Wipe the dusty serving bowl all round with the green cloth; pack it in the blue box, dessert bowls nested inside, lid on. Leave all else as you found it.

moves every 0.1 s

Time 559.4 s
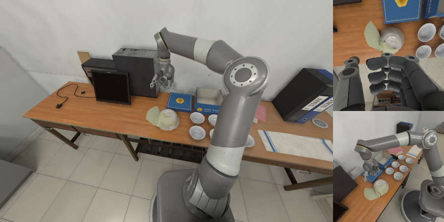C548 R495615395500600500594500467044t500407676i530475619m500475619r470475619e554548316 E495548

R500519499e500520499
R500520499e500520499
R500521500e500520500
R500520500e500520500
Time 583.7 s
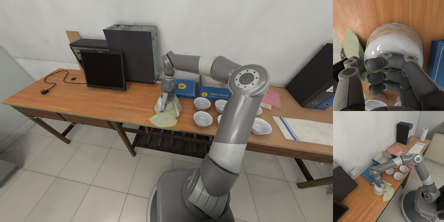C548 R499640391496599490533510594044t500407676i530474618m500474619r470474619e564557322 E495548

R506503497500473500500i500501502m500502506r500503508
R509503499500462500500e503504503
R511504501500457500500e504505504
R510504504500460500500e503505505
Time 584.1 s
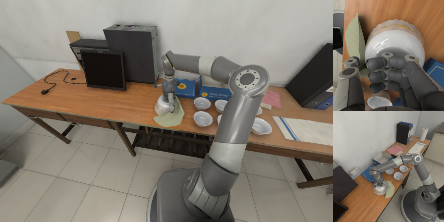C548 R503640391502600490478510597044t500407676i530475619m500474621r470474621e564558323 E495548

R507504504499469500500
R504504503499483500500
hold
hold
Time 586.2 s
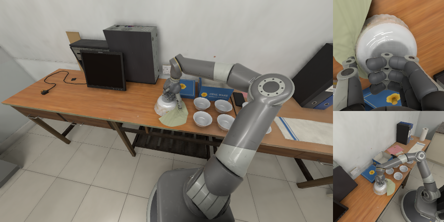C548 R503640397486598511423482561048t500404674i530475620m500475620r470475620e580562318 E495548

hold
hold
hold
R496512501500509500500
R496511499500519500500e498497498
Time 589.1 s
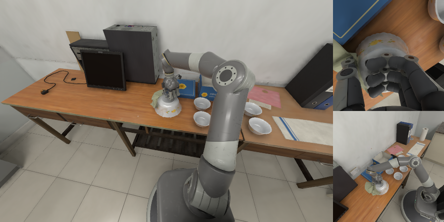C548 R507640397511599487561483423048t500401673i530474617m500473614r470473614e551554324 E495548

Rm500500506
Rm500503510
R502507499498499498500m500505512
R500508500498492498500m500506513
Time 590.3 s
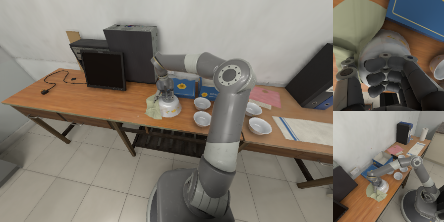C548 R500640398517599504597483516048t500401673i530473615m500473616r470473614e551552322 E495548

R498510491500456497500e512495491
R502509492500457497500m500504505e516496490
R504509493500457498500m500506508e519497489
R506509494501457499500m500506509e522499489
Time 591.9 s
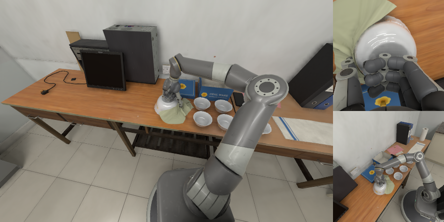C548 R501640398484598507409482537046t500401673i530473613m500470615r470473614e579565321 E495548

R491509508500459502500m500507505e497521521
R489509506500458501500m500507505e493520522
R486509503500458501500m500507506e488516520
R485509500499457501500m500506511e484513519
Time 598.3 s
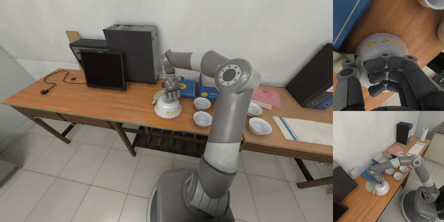C548 R508640392509598485546483413050t500401673i530473614m500474620r470474615e551551321 E495548

R502505464m500501501
R501506461m500500499e507485477
R501505461e506486477
R500504461m500501503e502485476
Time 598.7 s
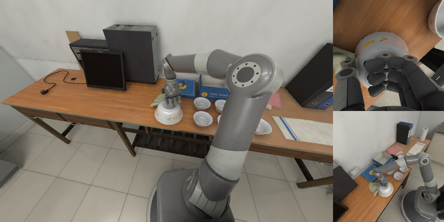C548 R508640377508599486546483413051t500400672i530473614m500474617r470474615e554544309 E495548

R500504461m500501505e499485476
R500504461m500501507e498486475
R501504465m500502508
R501505471m500502509
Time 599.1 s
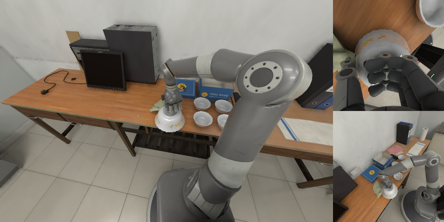C548 R508640363509599486546483413050t500400672i530473614m500474619r470474616e553537297 E495548

R500505479m500503508
Rm500504508
Rm500504506
R501506495m500504505
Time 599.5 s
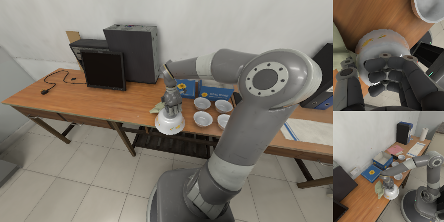C548 R508640360509599485546483413050t500401673i530473614m500474620r470474616e551535293 E495548

Rm500504503
Rm500503503
Rm500502503
Rm500500503
Rm500499504
R504506499498496499500m500497503
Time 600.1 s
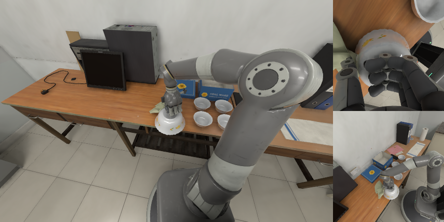C548 R508640360508599485546483413051t500401673i530473614m500475618r470474616e551535293 E495548

R509507502498489499500m500497503
R508508504497479499500m500497503
R501507504497470499500m500500505e508508515
R494507503498465499500m500502506e506507514
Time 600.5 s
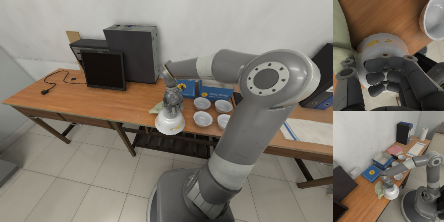C548 R510640363512599489570483430048t500401673i530473614m500472617r470474615e553536295 E495548

R492507500498463498500m500505507e503505511
R491507498498466498500m500507508e501504509
R493508496498473498500m500507507e501503506
R494506497497483495500m500505507e497506513
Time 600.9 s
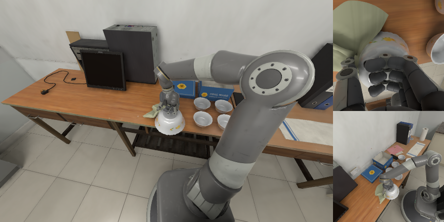C548 R506640364516599496594483470052t500401673i530473614m500477619r470474616e554537296 E495548

R491503500495493489500e488510526
R488501504495498485500e478512534
R486503505496499483500m500494495e472514535
R486505505496499483500m500493495
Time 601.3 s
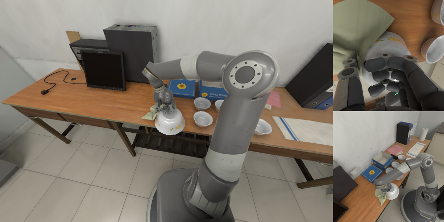C548 R502639365534594492591465478051t500406675i530473614m500479624r470474616e546541308 E495548

R484506506496500485500
R481507508497500487500m500494496
R477509511499500493500m500493496
R474507514501500500500m500498498
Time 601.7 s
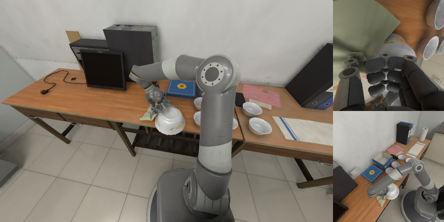C548 R494640369547587488585451480039t500409677i530473614m500472617r470474615e534548319 E495548

R468507518501501503500m500502501
R459508523501501505500m500504502e481523524
R455509525502500506500m500503502e480525524
R456510526503500507500e479524521
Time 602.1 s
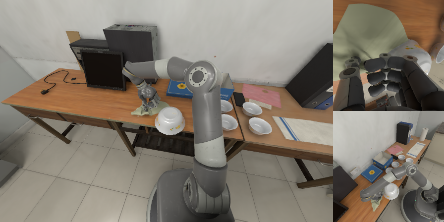C548 R477642379539592490589460479041t500410677i530473614m500474618r470474616e527556328 E495548

R457510524503501508500e479522518
R460510522502501508500e481522516
R469509517502500506500
R478507512502500504500
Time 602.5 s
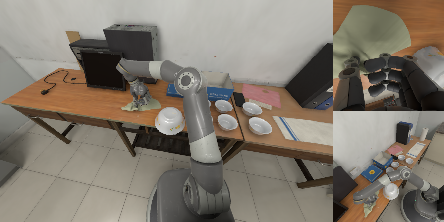C548 R460645388527596493594473478042t500409676i530473614m500474619r470474616e520565335 E495548

R488505507
R496504502500500500500
hold
hold
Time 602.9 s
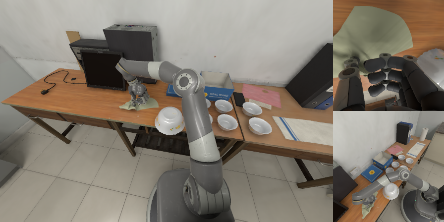C548 R457646390524597494594476478043t500408676i530473614m500474619r470474616e519566336 E495548

R499490500t500502500i500507523m500509523r500507523
R499475499t500511500i500557564m500555559r500556563
R499461499500499499500t500511500
R502454501501496500500t500510500i500548535r500547534e495486488
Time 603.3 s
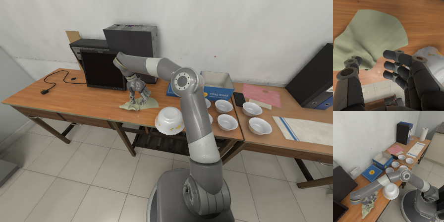C548 R457636390524597494594475478071t500417677i530510671m500511671r470510671e517563332 E495548

R502458504503489501500t500506499m500519507e503485487
R503468506506482503500t500504499
R504479506507478504500t500507499
R504487506507477504500t500514499
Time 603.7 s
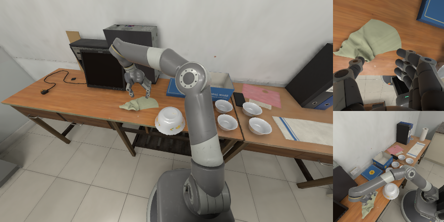C548 R458622392521598505598479496085t500421676i530529678m500529678r470529678e522555326 E495548

R504492507506477504500t500521500
R503492507506477505500t500520500e528490492
R504491507507477505500t500517500e530491492
R504491507507477505500t500513500e530492491
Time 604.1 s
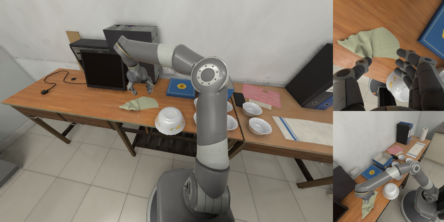C548 R459618396508597523593484534063t500444676i530530678m500530678r470529678e533550322 E495548

R504492507507477505500t500511500e530495491
R505492508507477505500t500512500e530497493
R505492508507477505500t500512500e531500495
R505491508506477505500t500512499
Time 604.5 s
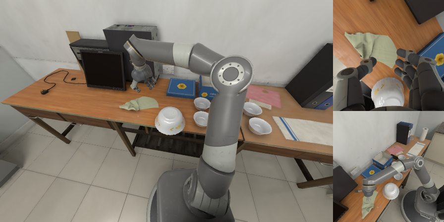C548 R460614399494595532579485560051t500455676i530530678m500530678r470529678e546549319 E495548

R505492508506477505500t500501499
R505492509507477505500t500507498i500496499m500496499r500496499
R504493508506478504500t500503500i500500499m500500501r500501500
R504493508506480504500t500504500i500501500m500501500r500501500e527515507
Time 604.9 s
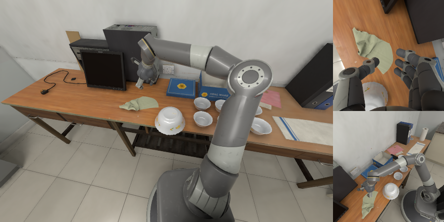C548 R462610403473590536551481584041t500464675i530528678m500528678r470528678e559552319 E495548

R503495506504485504500t500504500
R503497504503490503500t500502500i500499500m500499500r500499500
R500499502501495501500t500510498i500494499m500494499r500494499
R500500500500498500500t500501500i500499500m500499500r500499500
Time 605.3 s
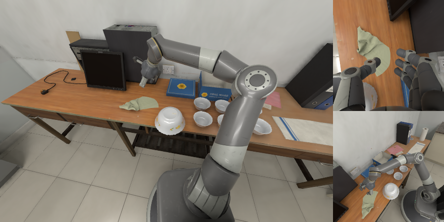C548 R463608405464587535536479591037t500468675i530528678m500528678r470528678e565557321 E495548

Rt500508498i500497499m500497499r500497499
Rt500498502i500503501m500503501r500504501
R499500500t500498501 B499500499
Ri500503501 B493500495
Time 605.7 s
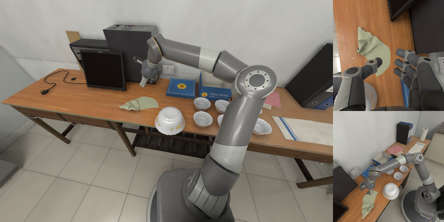C548 R463608405464587534536479591035t500470675i530528678m500528678r470528678e566557321 E495548

Rm500502500r500501500 B482500489
B469501481
B457501474
R502499499 B449501470
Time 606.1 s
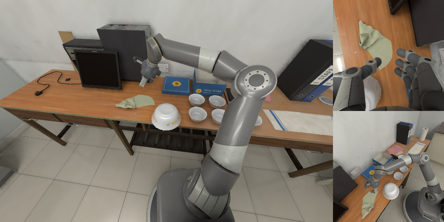C548 R463609405464587534536479591038t500469676i530529678m500530678r470529678e565557321 E495548

B443502467
B439502463
B439502464
R499500500 B442502466
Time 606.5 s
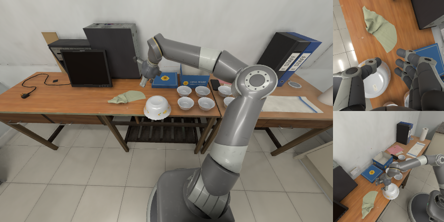C548 R463608405464587534536479591038t500468676i530529678m500530678r470529678e566557321 E495548

B448501469
B457501475
B467501480
R500501501 B479500487
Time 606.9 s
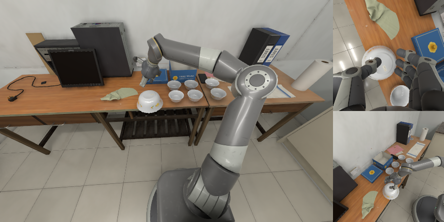C548 R463608405464586535536479591038t500468676i530529678m500530678r470529678e566557321 E495548

R499501500 B491500495
hold
hold
hold
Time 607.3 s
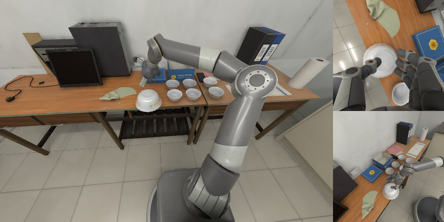C548 R463608405464587534536479591038t500468676i530529678m500530678r470529678e566557321 E495548

hold
hold
Re498496496
Re493488490
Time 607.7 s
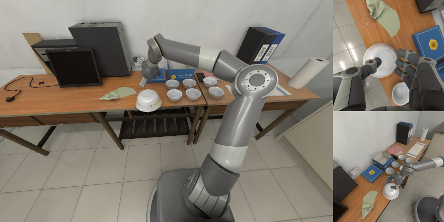C548 R463609405464587534536479591038t500468676i530529678m500530678r470529678e565556320 E495548

Re489483486
Re488482484
Re487483484
Re486485485
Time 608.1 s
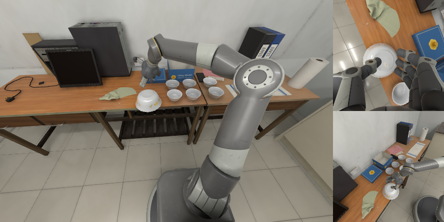C548 R463609405464587534536479591038t500468676i530529678m500530678r470529678e560548314 E495548

Re486486486
Re485486486
Re485487486
Re485489487
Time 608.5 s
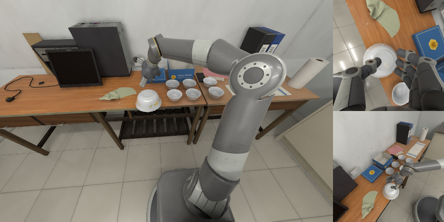C548 R463609405464587534536479591038t500468676i530529678m500530678r470529678e553542308 E495548

Re485490488
Re485491488
Re485492489
Re485492490
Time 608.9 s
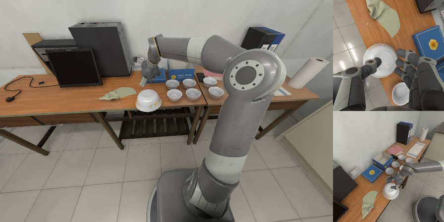C548 R463608405464587534536479591038t500468676i530529678m500530678r470529678e547538302 E495548

Re485493490
Re485494491
Re486495491
Re487495492
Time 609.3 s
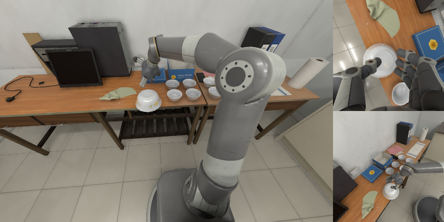C548 R463608405464587534536479591038t500468676i530529678m500530678r470529678e540536298 E495548

Re487496493
Re488497493
R500499500505498501500
R501497502511495502500
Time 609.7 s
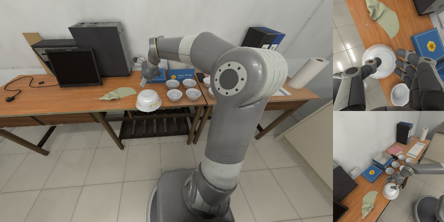C548 R463608405463585536535477591038t500468676i530529678m500530678r470529678e536534294 E495548

R502496502515493504500
R500496502518492505500
R500496503519492505500
R501496503517492504500
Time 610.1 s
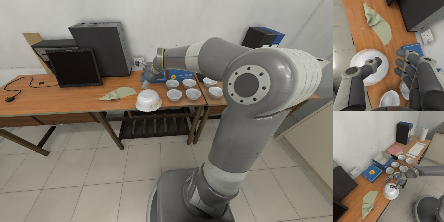C548 R463606407451569553526453584038t500468676i530529678m500530678r470529678e539531286 E495548

R501498502515494504500
R501499502514495504500
R501499502514495503500
R502500499516495503500
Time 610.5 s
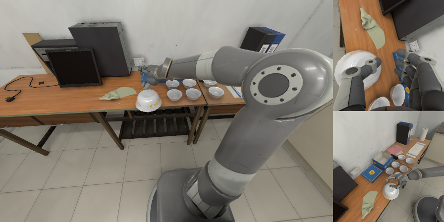C548 R463605408444554563521436574038t500468676i530529678m500530678r470529678e548532285 E495548

R502501495518497502500
R503500494519498502500
R502502492521498502500e549526522
R503504490523500502500e540527523
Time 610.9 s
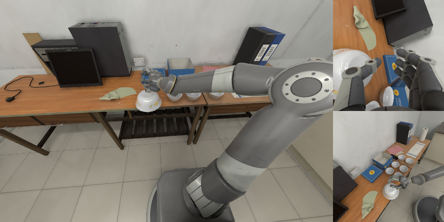C548 R464605405441535573521419555038t500468676i530529678m500530678r470529678e570541293 E495548

R501505487523501501500e532528526
R501507487523501501500e525529530
R502508487523501501500e518531534
R502511485522503501500e515537539
